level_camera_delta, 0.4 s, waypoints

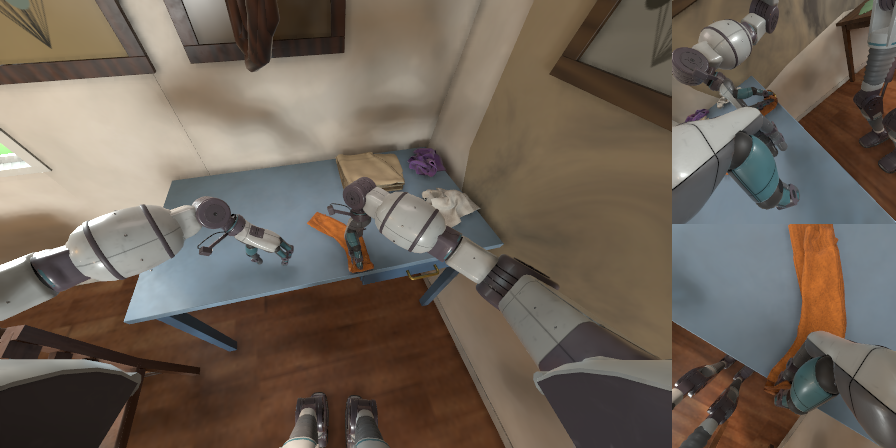R 78 701 373, 18 55 -82, -12 84 54, 0, tips 21 44 155, 30 63 155, 6 63 155. L -217 670 369, -1 100 -1, -100 -1 -3, 62, tips 21 -17 154, 29 -99 155, 6 -99 155. Base. Head 0 52. Camera 1542, 0 79 61, 100 0 0

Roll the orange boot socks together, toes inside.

R499501502500500500500t502517495i499489496m500496498 L500500500t500500500m500500500 B500500500 E501500
